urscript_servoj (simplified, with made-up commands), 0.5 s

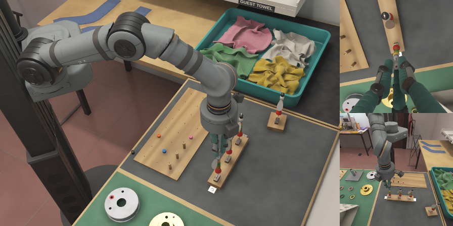R joints 97 -67 61 66 -17 62 62, 451 -398 982, 0 0 -100, 95 -32 0, 12. Torso joints 905. Base. Camera 185 -996 1908, 14 64 -75, 95 -31 -9
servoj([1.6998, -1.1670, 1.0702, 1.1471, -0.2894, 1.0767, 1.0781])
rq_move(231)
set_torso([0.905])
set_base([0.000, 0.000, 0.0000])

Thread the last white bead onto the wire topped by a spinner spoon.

servoj([1.6996, -1.1672, 1.0879, 1.1456, -0.2833, 1.0569, 1.0847])
rq_move(242)
